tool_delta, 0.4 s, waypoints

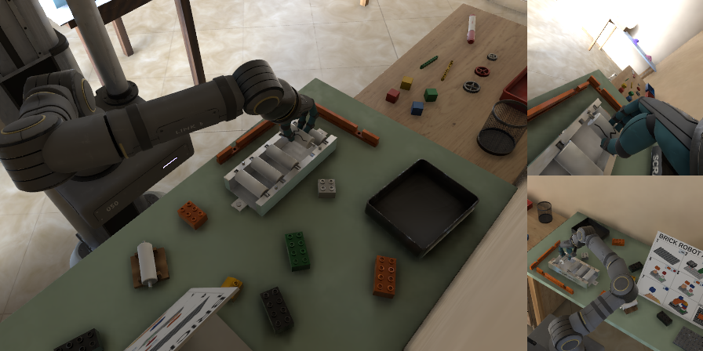R 36 584 545, 0 100 0, 70 0 72, 20, tips 12 24 104, 18 56 106, 3 57 105. Base. Camera 658, -4 80 60, 100 5 0

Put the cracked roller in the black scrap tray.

R393521498487493550485t501514496i499489496m500496499 B500500500
